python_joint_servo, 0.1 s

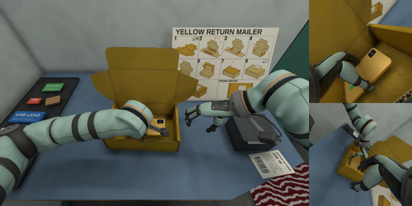R joints 44 51 -12 129 111 -97 23, 427 -130 929, 4 13 -99, 34 93 14, 45, tips 12 11 104, 17 68 106, 4 68 105. L joints 69 35 -59 117 72 -120 120, 490 33 833, 0 1 -100, -100 5 0, 65, tips 13 1 106, 18 -77 106, 3 -77 106. Torso joints 171. Base. Head 0 35. Camera 196 0 1285, 67 0 -74, 0 -100 0
right.servo_j([0.760, 0.889, -0.216, 2.252, 1.938, -1.693, 0.395])
right.gripper.move(0.045)
right.move_thumb(0.012, 0.011, 0.104)
right.move_index(0.017, 0.068, 0.106)
right.move_middle(0.004, 0.068, 0.105)
left.servo_j([1.208, 0.615, -1.036, 2.039, 1.255, -2.102, 2.091])
left.gripper.move(0.065)
left.move_thumb(0.013, 0.001, 0.106)
left.move_index(0.018, -0.077, 0.106)
left.move_middle(0.003, -0.077, 0.106)
torso.move(0.171)
base.move(0.000, 0.000, 0.000)
head.move(0.002, 0.612)

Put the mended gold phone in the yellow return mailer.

right.servo_j([0.759, 0.889, -0.216, 2.252, 1.938, -1.692, 0.394])
right.move_thumb(0.012, 0.011, 0.105)
right.move_index(0.017, 0.069, 0.105)
left.servo_j([1.173, 0.611, -1.053, 2.023, 1.185, -2.051, 2.059])
left.gripper.move(0.050)
left.move_thumb(0.012, -0.018, 0.107)
left.move_index(0.017, -0.063, 0.106)
left.move_middle(0.003, -0.070, 0.105)
